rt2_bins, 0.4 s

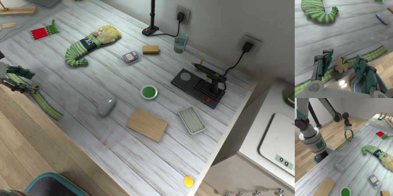R 545 224 817, 43 -40 -81, -68 -73 0, 75. Camera 405 -492 1463, 45 25 -86, 49 -87 0

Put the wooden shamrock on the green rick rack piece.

0 111 143 171 128 128 128 96
